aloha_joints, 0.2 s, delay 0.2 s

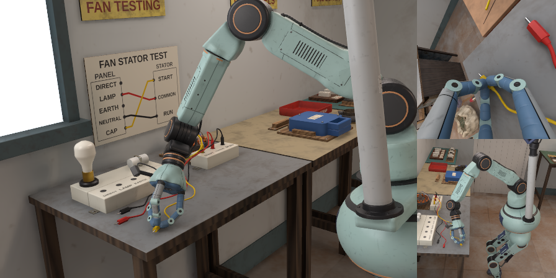R joints -25 43 101 62 46 41, 370 377 17, -25 64 -73, 27 -68 -68, 1, tips 0 -6 141, 10 2 143, -10 2 143. Torso joints 259. Base. Camera -407 1021 517, 65 -71 -28, -74 -67 -5
[-0.432, 0.755, 1.758, 1.087, 0.801, 0.709, 0.01, 0.000, -0.006, 0.141, 0.010, 0.002, 0.143, -0.010, 0.002, 0.143, 0.259, 0.000, 0.000, 0.000]

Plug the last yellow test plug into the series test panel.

[-0.411, 0.714, 1.664, 0.861, 0.899, 0.905, 0.00, 0.000, 0.003, 0.135, -0.010, -0.006, 0.130, 0.010, -0.006, 0.130, 0.259, 0.000, 0.000, 0.000]
